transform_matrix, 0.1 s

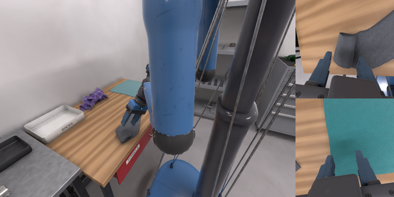R 405 -273 981, 34 1 -94, 2 -100 0, 44. L 307 121 921, 38 38 -84, -30 -81 -50, 52. Base. Camera -48 518 1361, 44 -74 -50, -87 -49 -4
right matrix: 0.940 0.022 0.340 0.405 0.021 -1.000 0.006 -0.273 0.340 0.001 -0.940 0.981; gripper: 0.044
left matrix: 0.871 -0.304 0.385 0.307 -0.449 -0.810 0.376 0.121 0.197 -0.501 -0.843 0.921; gripper: 0.052
base: 0.000 0.000 0.000

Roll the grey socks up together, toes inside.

right matrix: 0.941 0.020 0.339 0.405 0.019 -1.000 0.006 -0.273 0.339 0.001 -0.941 0.981
left matrix: 0.879 -0.375 0.295 0.312 -0.443 -0.871 0.213 0.142 0.177 -0.318 -0.931 0.926; gripper: 0.064
